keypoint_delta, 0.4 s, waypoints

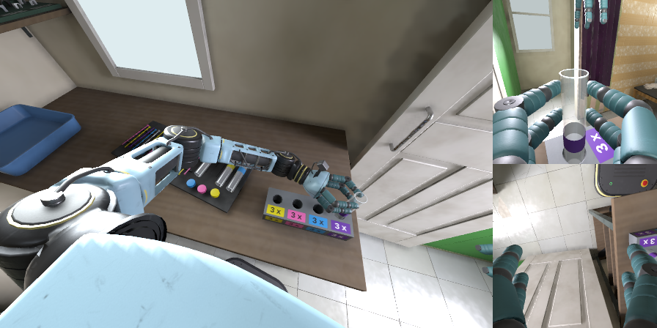R 466 314 4, 0 100 0, -90 0 44, 112, tips 19 -66 131, 19 66 131, -19 66 131, -19 -66 131. L 290 427 185, 80 -1 -61, -61 1 -80, 23, tips 19 19 130, 19 -21 131, -19 -20 131, -19 19 131. Base. Head 26 53. Camera 564, 0 80 59, 100 0 0

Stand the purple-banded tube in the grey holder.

R500500500500500500500500500 L500500500495500492506500507t500505500i500494500m500494500r500505500 B500500500
